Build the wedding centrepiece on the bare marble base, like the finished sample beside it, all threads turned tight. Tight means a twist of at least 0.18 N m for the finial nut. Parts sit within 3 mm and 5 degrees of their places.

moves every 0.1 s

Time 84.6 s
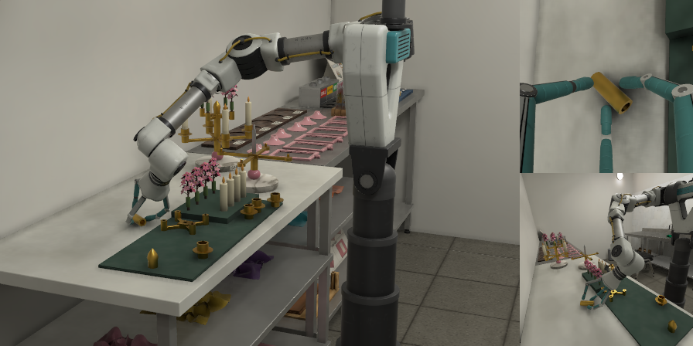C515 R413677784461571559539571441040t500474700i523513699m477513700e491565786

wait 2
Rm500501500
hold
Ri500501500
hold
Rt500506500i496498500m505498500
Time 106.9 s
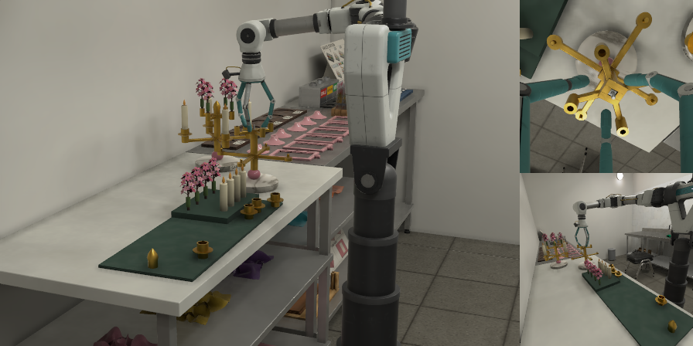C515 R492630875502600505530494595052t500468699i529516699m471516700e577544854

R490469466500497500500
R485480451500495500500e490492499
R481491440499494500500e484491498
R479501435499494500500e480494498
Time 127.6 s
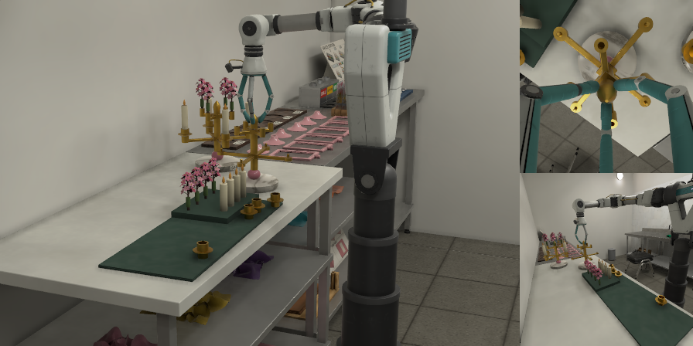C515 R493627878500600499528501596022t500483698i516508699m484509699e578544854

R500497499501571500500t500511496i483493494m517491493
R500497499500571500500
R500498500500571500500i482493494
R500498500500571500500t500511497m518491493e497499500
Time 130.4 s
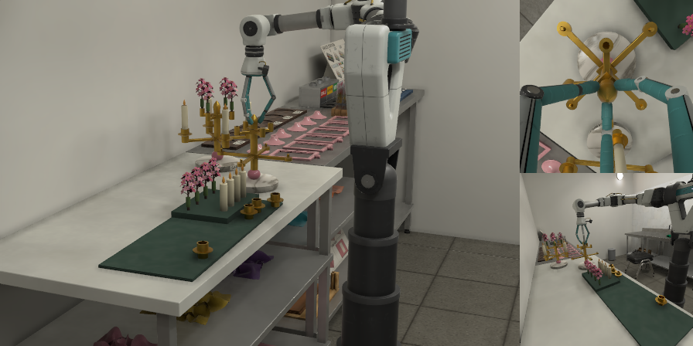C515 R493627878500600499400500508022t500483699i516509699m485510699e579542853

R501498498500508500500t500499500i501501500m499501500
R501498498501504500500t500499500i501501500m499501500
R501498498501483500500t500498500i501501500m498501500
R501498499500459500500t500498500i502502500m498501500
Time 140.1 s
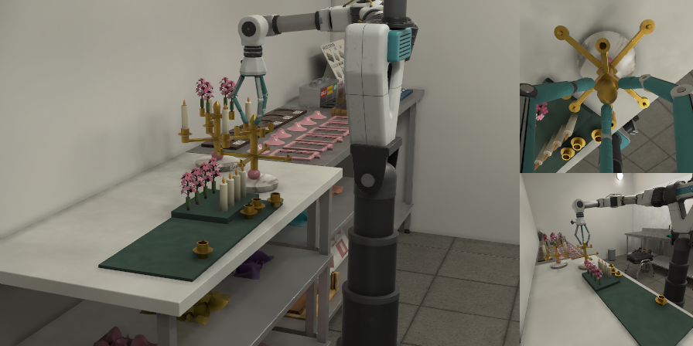C515 R493627878501600499599499485036t500475700i521512699m479512699e578544854

R501498497500428500500
R501498497500428500500
R501499498500428500500
R502499498500428500500e501502500
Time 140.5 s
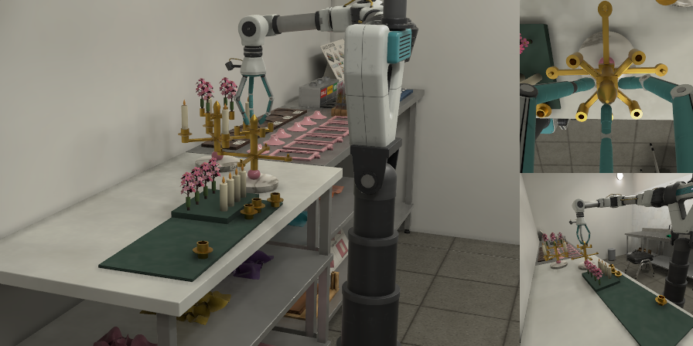C515 R493627878501600500578500563036t500475700i521512699m479512699e578544854

R502498498500428501500
R502498498500429501500
R501498499500429500500
R501498499500428500500e498500500
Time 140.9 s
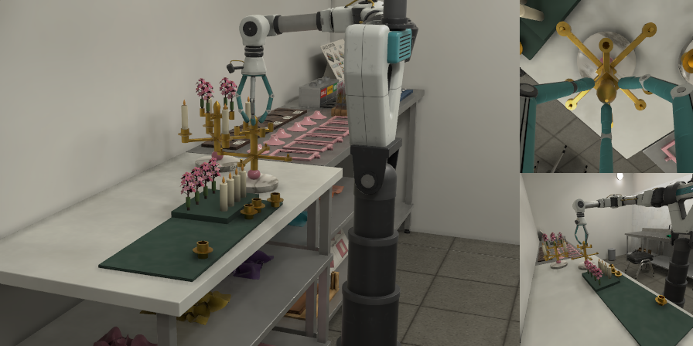C515 R493627878500600500497500600036t500475700i521512699m479512699e579545854

R501499499500428500500
R501498498500431500500
R502498498500444500500
R501498498500459500500
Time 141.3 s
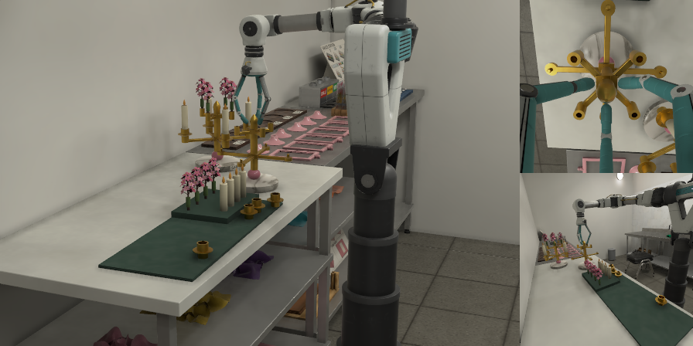C515 R493627878500600500428500569036t500475700i521512699m479512699e579545854

R501498498500476500500
hold
hold
hold
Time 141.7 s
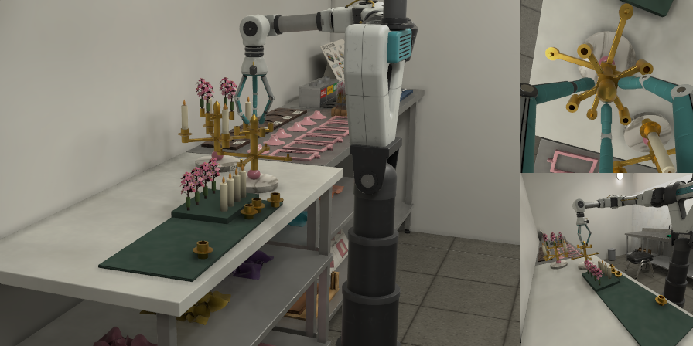C515 R493627878500600500415500553036t500475700i521512699m479512699e579545854

hold
R500498499500503500500t500503500i498499500m502499500
R500498498500506500500t500505500i496498500m504498500
R500498498500508500500t500505500m504498500
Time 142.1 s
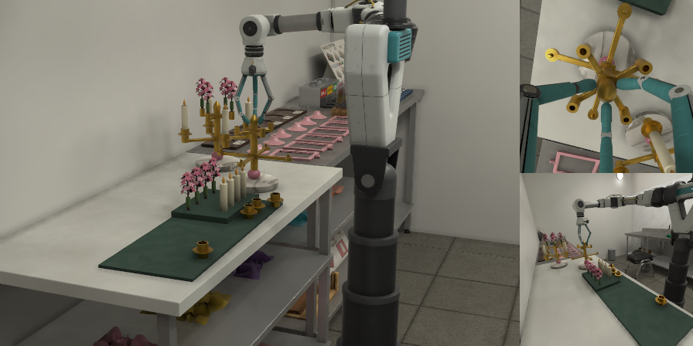C515 R493627878500600500417500556029t500480700i518511699m482511699e579545854

R501499498500511500500t500505500i496498500m504498500
R501499498500528500500t500504500i496498500m504498500
R500499498500547500500t500501500i496498500m499500500e497499500
R500498498500562500500t500505498i494497498m506496498
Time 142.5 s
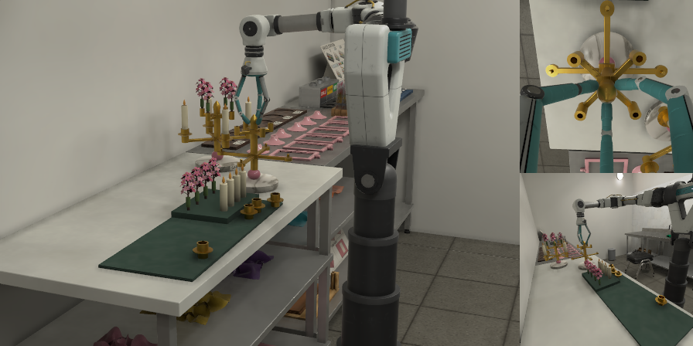C515 R493627878500600499442501581025t500482700i517509700m483510700e579545854

R499498498501568500500t500511496i487494495m513492495
R500498498501570500500t500514495i483492493m518489493
R500498499500571500500m517489493e497499500
R500497499500571500500
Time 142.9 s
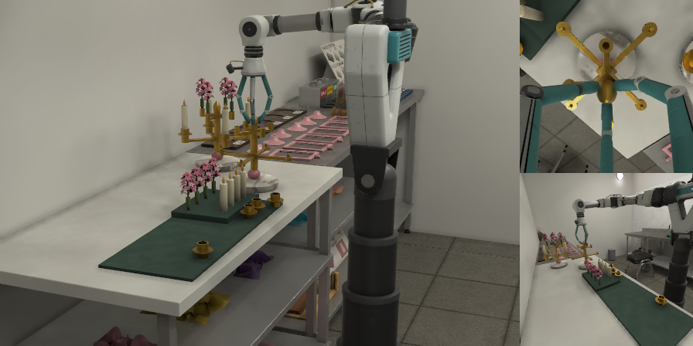C515 R493627878500600500518500598022t500483699i515508699m485510699e579545854

R499497499500571500500
R499497499500571500500
R500497499500571500500e497499500
R500497499501571500500
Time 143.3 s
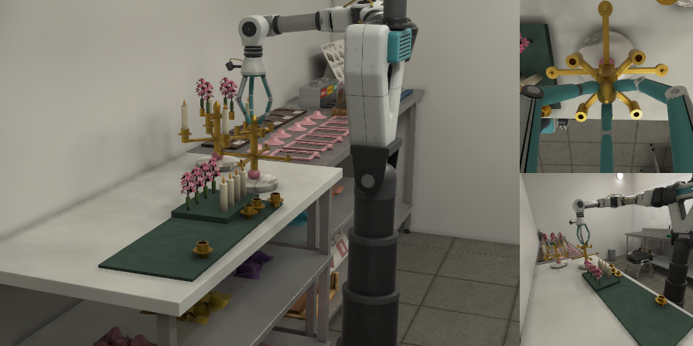C515 R493627878500600499584500555022t500484699i515508699m484510699e578544854

R500497499501571500500
R500497499501571500500
R500497500500571500500e497499500
R500497500500571500500
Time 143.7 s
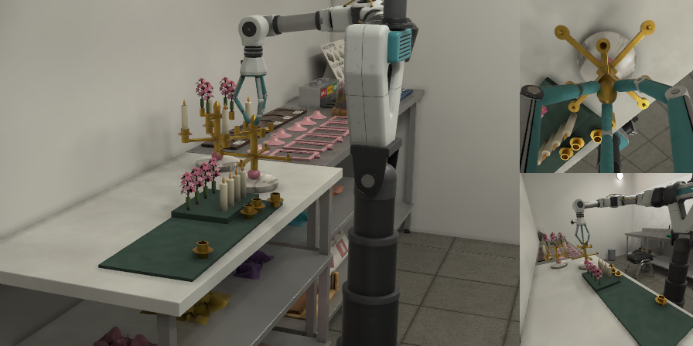C515 R493627879500600499597500477022t500484699i515509699m484510699e578544854

R500497500500571500500i483493494m516488494
R501498499500571500500
R501498499500571500500t500510497m517487493e498499500
R501498499500571500500
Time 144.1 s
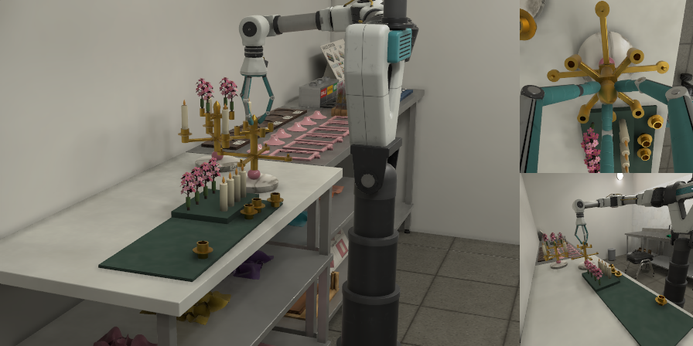C515 R493627879500600499550499413022t500485698i515510699m484510699e578543854

R501497498500571499500
R501497498500571499500
R501497498500571500500
R501497498501571500500e500499500
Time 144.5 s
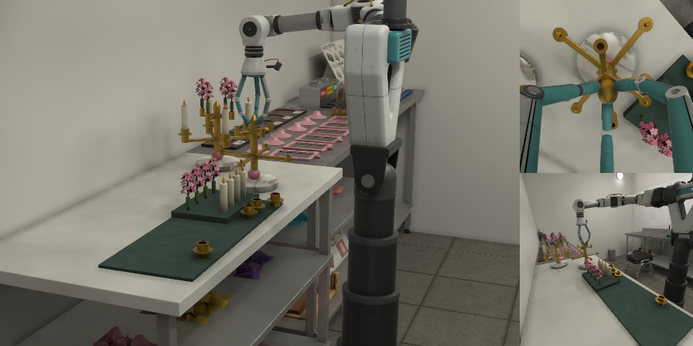C515 R493628879500600499471499404022t500484699i516509699m485510699e578543854

R501497498501571500500i481493493
R501498498500571500500
R500498498500571500500e498499500
R500498498500571500500
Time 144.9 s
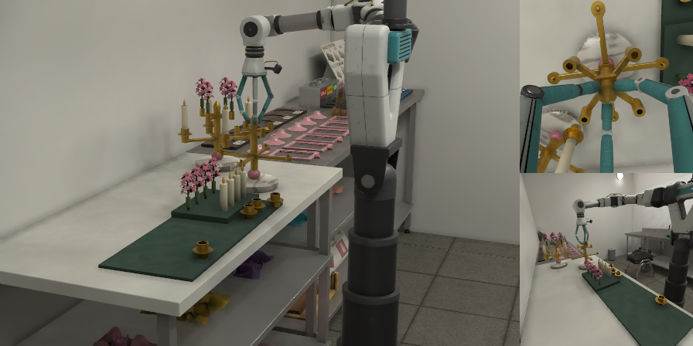C515 R493628878500600500416500446022t500484699i516509699m485510699e579543854

R500497498500568500500
R500497499500549500500
R500497499500527500500
hold
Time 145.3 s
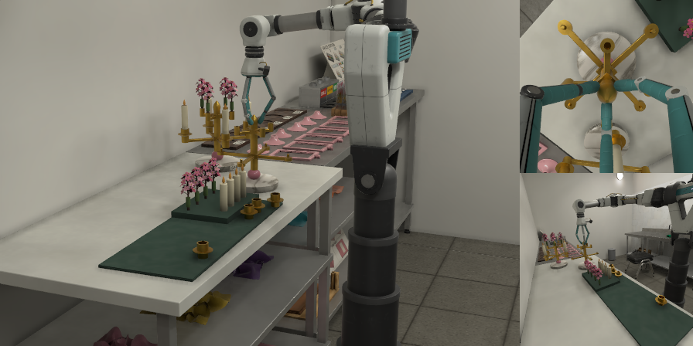C515 R493628878500600500400500506022t500484699i516509699m485509699e579542853

hold
hold
hold
R501498499500502500500t500506498i490497497m509494497
R501498499500505500500t500499500i500500501m500500501
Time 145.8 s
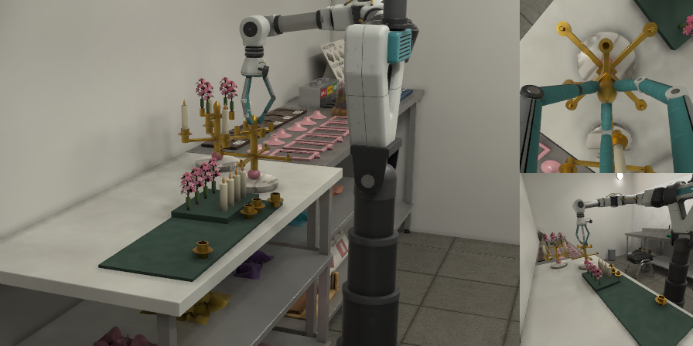C515 R493628878500600499400500508022t500483699i516509699m484509699e579542854

R501498499500507500500i501501500m499500500
R501498499501504500500t500499500i501501500m499501500
R501498499501483500500t500499500i501501499m498501499e498498500
R500498499500458500500t500498500i501501500m497501500
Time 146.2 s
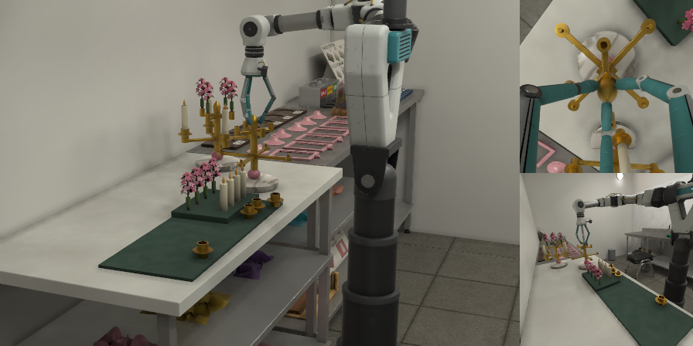C515 R493627879500600500400500509027t500481699i519510700m483510699e579542853

R500498499500440500500t500496500i502502499m497502500
R501499499500432500500t500497500m498501500
R501499499500430500500t500498500i501501500
R501498499500429500500t500499500m499500500e497500500
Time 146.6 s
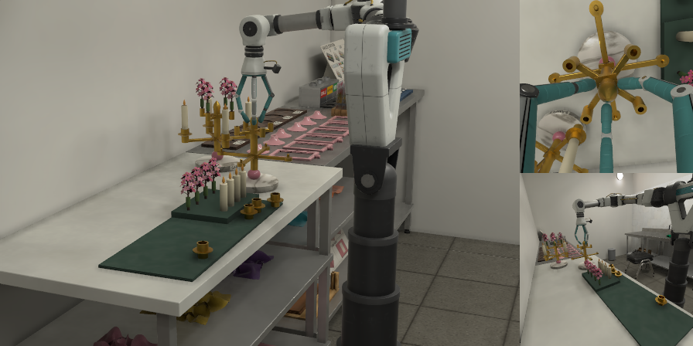C515 R493627879500600500419500441033t500477699i520512699m480512699e579543854

R500499498500428500500t500499500
R499498498500428500500t500499500
R499498498500428501500i501500500
R500498498500428501500
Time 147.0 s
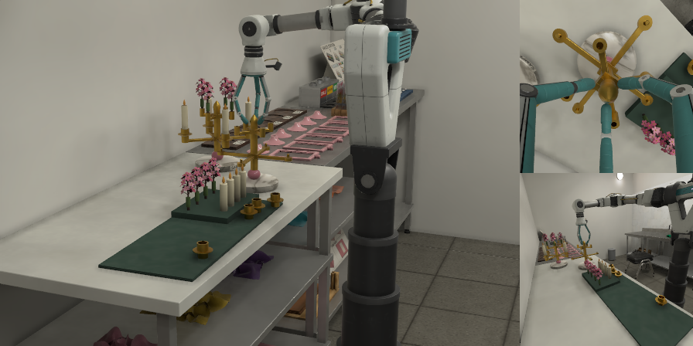C515 R493627879500600499488499401035t500476699i521512699m479512699e578543853

R501499498500428500500
R500499498500428500500e497502500
R500498498500428500500
R500498498500428501500
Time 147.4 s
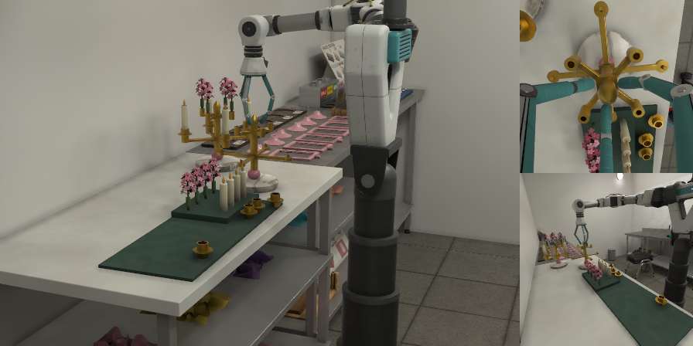C515 R493627879500600499557499418035t500476699i521512699m479512699e578543854

R500498498500429501500
R501499497500429501500e500501500
R500499497500428500500
R500498497500428500500
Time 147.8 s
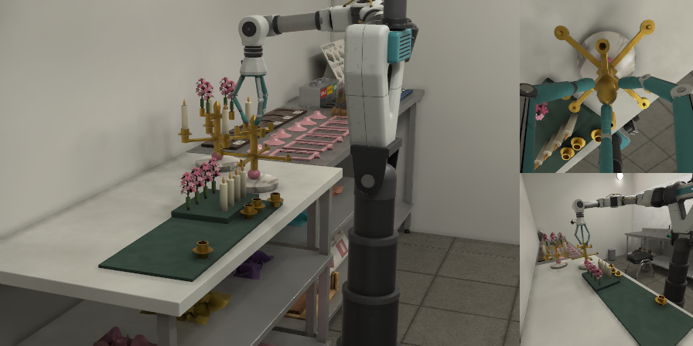C515 R493627879500600499600500496035t500476699i521512699m479512699e578544854

R501498497500428500500
R501498498500429501500
R502499498500428501500e502501500
R501498498500428501500
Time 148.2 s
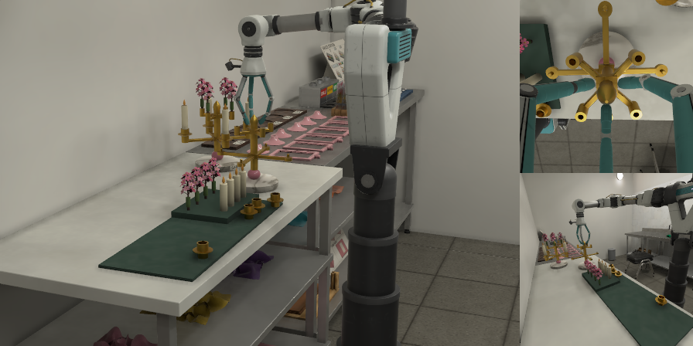C515 R493627878500600500571500571035t500476699i521512699m479512699e578544854

R501498498500428500500
R501498498500429500500
R502499498500429500500
R502499498500428500500e500501500
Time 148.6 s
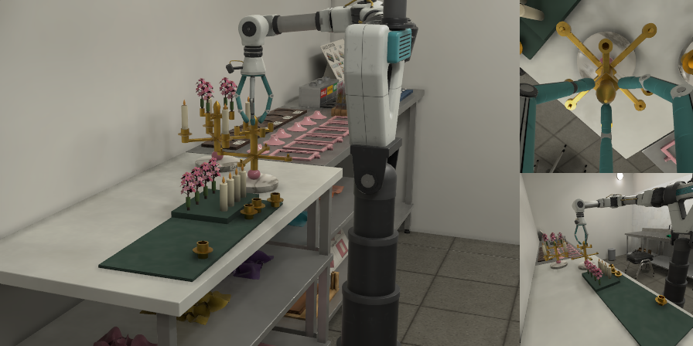C515 R493627878500600500507500600035t500476699i521512699m479512699e578545854

R502499498500428500500
R501498499500431501500
R501498499500443500500
R501498499500459500500
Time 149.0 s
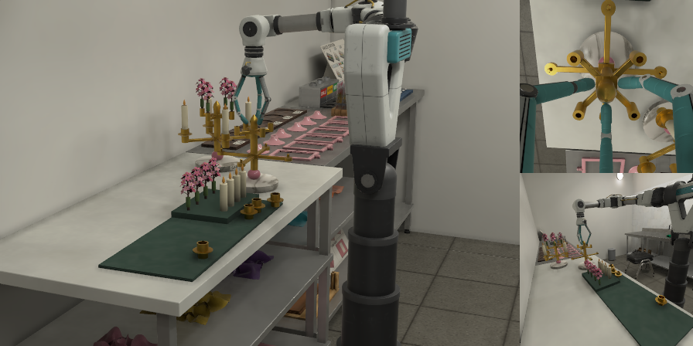C515 R493627878500600500427500569035t500476699i521512699m479512699e579545854

R501498498500476500500
hold
R501498498
hold
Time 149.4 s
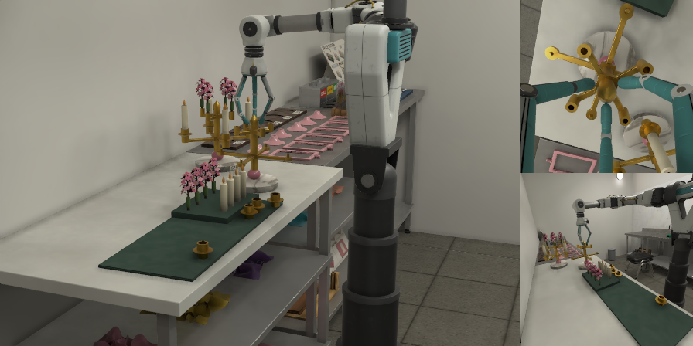C515 R493627878500600500415500552035t500476699i521512699m479512699e579545854

hold
hold
R500498498500503500500t500504500i496498500m504498500
R500499498500506500500
R501499498500508500500t500504500i496498500m504498500
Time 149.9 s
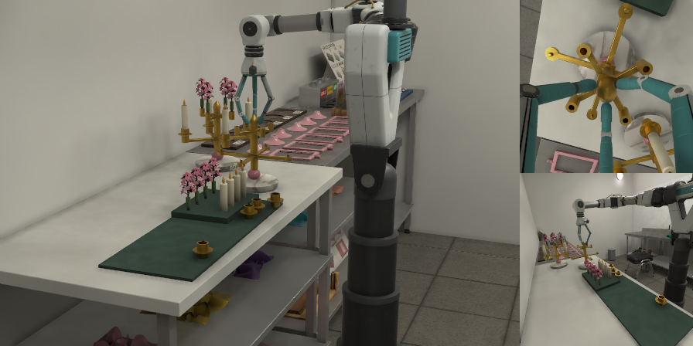C515 R493627878500600500416500554029t500479699i518510699m482510699e579545854

R501499498500512500500t500504500i496498500m504498500
R501498498500528500500t500504500i496498500e498499500
R500498498500547500500t500503499i495497498m505497498
R500498498501561500500t500510496i486492494m514491494
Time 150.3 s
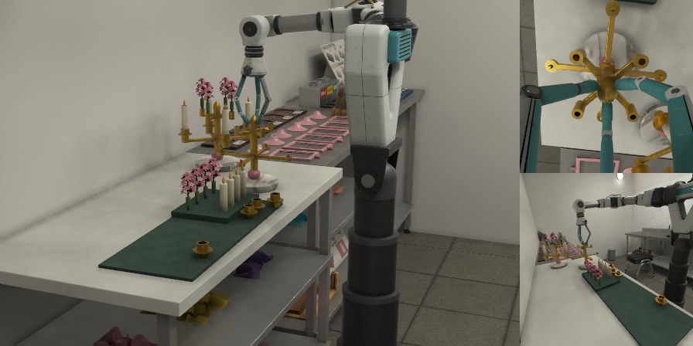C515 R493627878500600499434501575024t500482699i517509700m484510700e579545854

R500498498501567500500t500517494i477489491m522485490
R500498498500569500500t500518494i476490491m523485490e497499500
R500497498500569500500t500517494i476490491m522485490
R499497498500570500500
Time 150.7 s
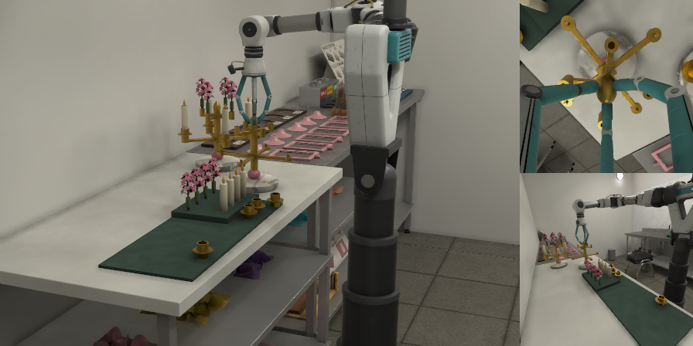C515 R493628878500600500506500600021t500483698i516507699m485509699e578544854

R499497499500570500500
R500497499500570500500m523484490e497499500
R500497499500570500500
R500497499501570500500
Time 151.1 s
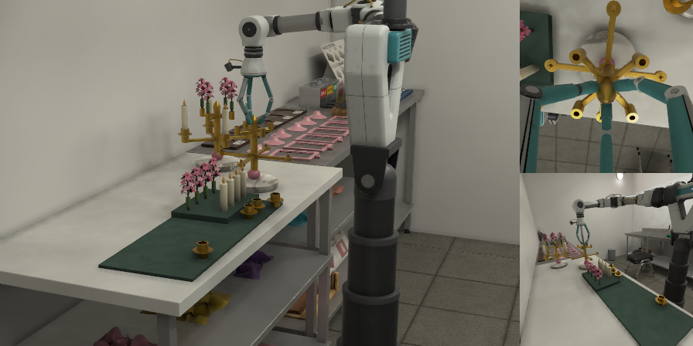C515 R493628878500600499576500565021t500483698i515508699m485509699e578544854

R500497499501570500500
R500497499500570500500e498499500
R500497499500570500500
R500497499500570500500
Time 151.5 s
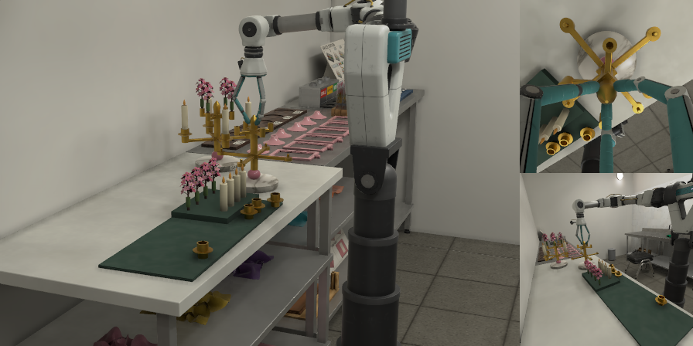C515 R493628878500600499600500491021t500484698i515508699m485509699e578544854

R500497499500570500500t500515495i477490491
R500497499500570500500
R500497499500570500500e498498500
R500497499500570499500
